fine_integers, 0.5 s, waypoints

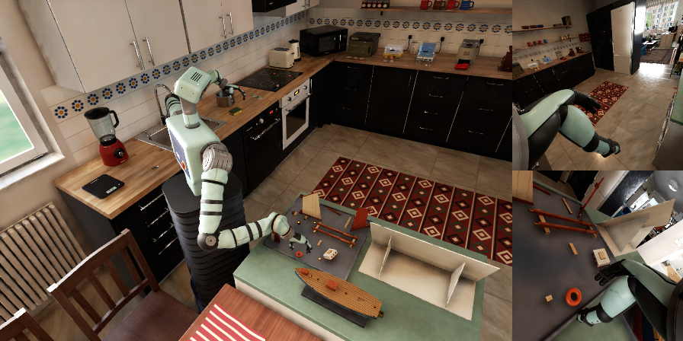R 232 -484 60, 0 2 -100, 79 -62 -1, 57, tips 13 5 105, 18 75 105, 4 74 105. L 401 403 437, 0 -57 -82, -100 0 0, 62, tips 13 -2 105, 20 -77 106, 5 -77 106. Base. Camera -304 -1223 1164, 35 73 -58, 88 -48 -7
23226,-48378,5974,-28154,-13659,-151,5705,1255,493,10456,1773,7475,10546,353,7440,10529,40117,40288,43665,18713,-18793,5921,6220,1294,-204,10456,1956,-7687,10572,506,-7680,10552,0,0,0

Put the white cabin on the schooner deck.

30843,-54020,7679,-22146,-19756,-1806,6788,1263,-67,10440,1769,7989,10524,356,7949,10514,40157,40173,43685,18717,-18793,5909,6252,1302,-154,10504,1955,-7702,10571,504,-7694,10553,1,2,1
